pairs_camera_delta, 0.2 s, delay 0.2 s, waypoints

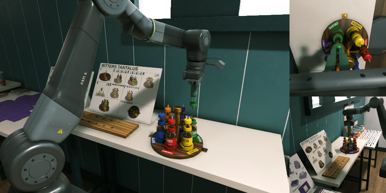R 196 8 792, 2 94 35, -43 33 -84, 5. Base. Camera 494, -2 -94 -35

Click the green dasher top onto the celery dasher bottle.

position x=-1 y=+8 z=+4 rotation rx=+0.1 ry=+0.1 rz=-0.2 grip=-5 | base forward=+1 left=+0 turn_left=+0.0
